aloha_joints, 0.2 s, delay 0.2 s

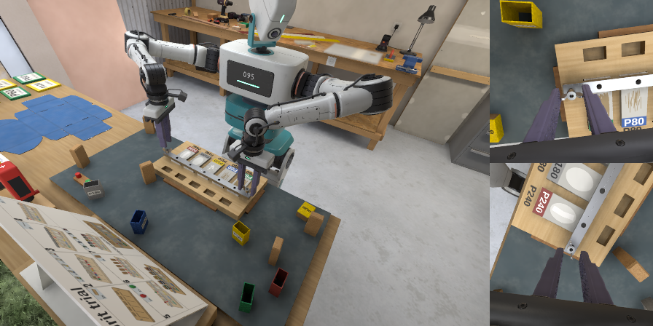R joints 105 43 -99 107 100 -88 -45, 435 -178 964, 0 0 -100, 95 32 0, 27. L joints 120 40 -123 108 108 -71 59, 437 194 934, 0 0 -100, 2 -100 0, 36. Torso joints 346. Base. Camera 923 427 1512, -67 -35 -65, -52 85 8
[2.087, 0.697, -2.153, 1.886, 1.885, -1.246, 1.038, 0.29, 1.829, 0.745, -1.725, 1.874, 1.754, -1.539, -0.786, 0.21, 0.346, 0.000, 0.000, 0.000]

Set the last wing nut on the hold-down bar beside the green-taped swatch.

[2.086, 0.697, -2.154, 1.886, 1.885, -1.245, 1.038, 0.21, 1.786, 0.748, -1.685, 1.874, 1.728, -1.556, -1.504, 0.21, 0.346, 0.000, 0.000, 0.000]
